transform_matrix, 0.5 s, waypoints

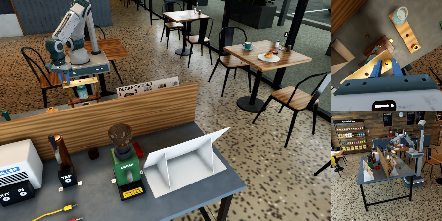R 559 -110 313, 0 0 -100, -52 -85 0, 28. Base. Camera 1904 10 949, -75 31 -58, 38 92 -1
matrix: 0.852 -0.524 0.003 0.559 -0.524 -0.852 -0.005 -0.110 0.005 0.003 -1.000 0.313; gripper: 0.028
base: 0.000 0.000 0.000

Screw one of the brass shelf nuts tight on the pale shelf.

matrix: 0.856 -0.517 0.001 0.558 -0.517 -0.856 -0.005 -0.109 0.004 0.004 -1.000 0.314; gripper: 0.039
base: 0.000 0.000 0.001
